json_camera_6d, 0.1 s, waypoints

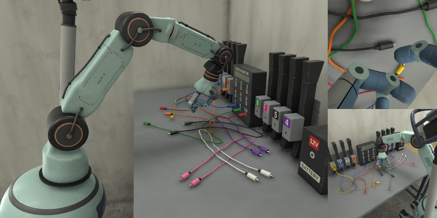R 136 10 1068, -30 86 42, -91 -39 15, 35, tips 0 28 102, 21 12 133, -21 12 133. Base. Camera 447, -6 -94 -33
{"arm": {"position": [0.136, 0.010, 1.068], "rotation": [-0.293, 0.333, -0.896, -0.909, -0.389, 0.152], "gripper": 0.035, "thumb": [0.000, 0.028, 0.102], "index": [0.021, 0.012, 0.133], "middle": [-0.021, 0.012, 0.133]}, "base": [0.000, 0.000, 0.000]}

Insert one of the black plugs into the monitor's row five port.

{"arm": {"position": [0.126, 0.014, 1.093], "rotation": [-0.006, 0.331, -0.944, -0.957, -0.274, -0.090], "gripper": 0.034, "thumb": [0.000, 0.028, 0.102], "index": [0.021, 0.013, 0.132], "middle": [-0.021, 0.013, 0.132]}, "base": [0.000, -0.001, 0.000]}
